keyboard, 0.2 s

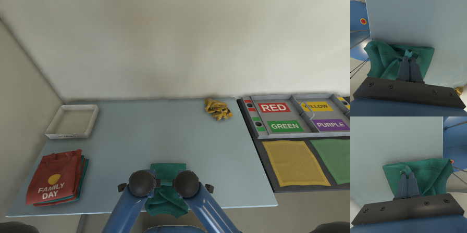R 36 715 222, 1 96 29, -1 29 -96, 5. L -101 716 224, 0 96 29, 1 -29 96, 6. Base. Head 0 50. Camera 818, 0 77 64, 100 0 0

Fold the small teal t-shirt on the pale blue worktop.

R> f16 s18 k4 x5 L> f17 s19 k4
